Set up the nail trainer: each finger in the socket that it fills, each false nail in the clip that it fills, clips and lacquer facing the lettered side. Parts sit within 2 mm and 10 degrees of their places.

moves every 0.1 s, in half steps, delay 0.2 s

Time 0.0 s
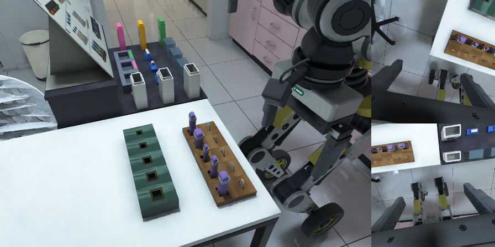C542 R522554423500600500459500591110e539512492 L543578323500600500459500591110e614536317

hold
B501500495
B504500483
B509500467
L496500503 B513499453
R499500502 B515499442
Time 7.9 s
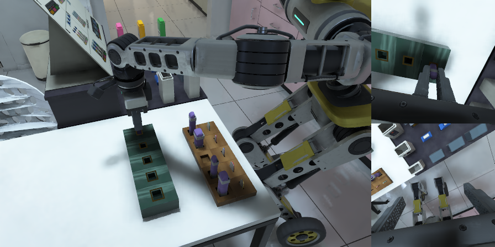C542 R510554460500600500498500600110e552512517 L468619381500600500468500595013e531552346

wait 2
L502474501
L508450502500500500508
L538446505
L572458510e537460456
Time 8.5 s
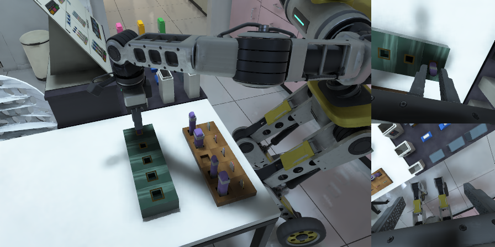C542 R510554460500600500498500600110e552512517 L468615381499600500468500595024e531551346

L589470512e545462451
L595484513
L598496512
L595504513
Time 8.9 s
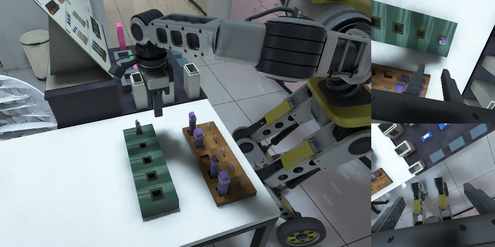C542 R510554460500600500498500600110e552512517 L484607383499600500468500595031e538543338

L577514512
L554518509
L528514504
L509506500
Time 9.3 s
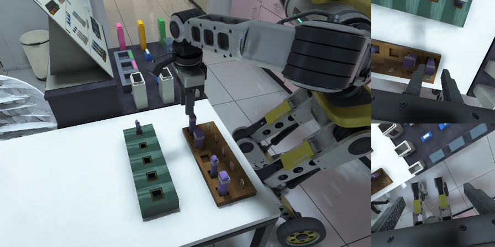C542 R510554460500600500498500600110e552512517 L501608386499600500468500595031e546541330

hold
hold
L502520501e496500503
L502538501
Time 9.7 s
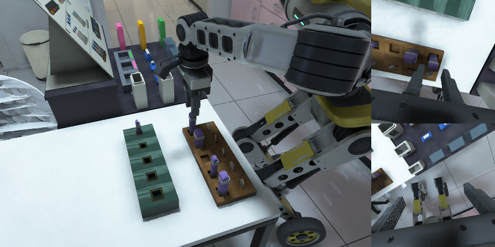C542 R510554460500600500498500600110e552512517 L505609386499600500468500595031e547542329

L500536500
L500526500
L500514500
hold
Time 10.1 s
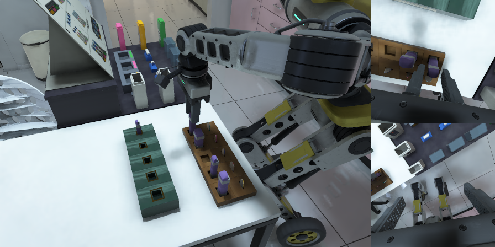C542 R510554460500600500498500600110e552512517 L505616386500600500468500595031e546543329

hold
L500500500500500500468
hold
hold
hold
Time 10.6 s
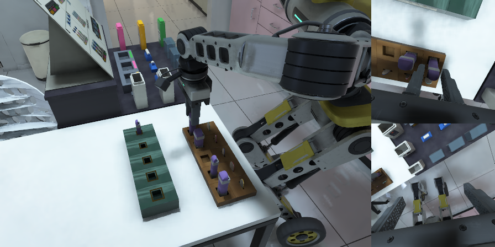C542 R510554460500600500498500600110e552512517 L505617386500600500468500595030e545544329

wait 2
L500470500
L496444495
L471450469
L443472442
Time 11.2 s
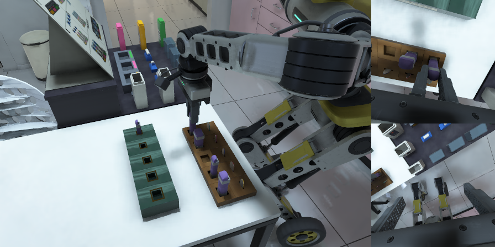C542 R510554460500600500498500600110e552512517 L505615386500600500468500595019e546543329

L429486425e503506495
L427490424e497506501
L426492423e490510506
L427498424e483512511
